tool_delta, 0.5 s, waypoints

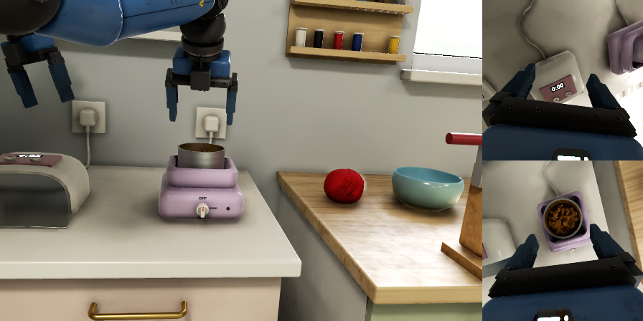R -67 98 788, -1 89 47, 100 0 2, 94. L -389 97 869, 27 95 12, 90 -21 -39, 94. Camera 295, 2 22 97, 100 -7 0

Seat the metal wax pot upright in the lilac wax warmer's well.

R500501474500500500500 L500500500500500500500
